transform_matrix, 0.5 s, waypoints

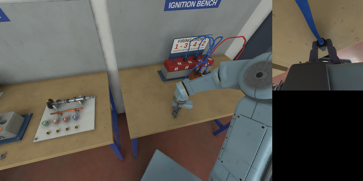R 437 227 35, 1 0 -100, 35 -94 0, 22. Base. Camera 4 228 630, 54 36 -76, 56 -83 0
matrix: 0.936 0.351 0.007 0.437 0.351 -0.936 0.003 0.227 0.008 -0.001 -1.000 0.035; gripper: 0.022
base: 0.000 0.000 0.000

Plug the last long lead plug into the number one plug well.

matrix: 0.836 0.402 0.372 0.545 0.355 -0.915 0.192 0.283 0.418 -0.029 -0.908 0.128; gripper: 0.000
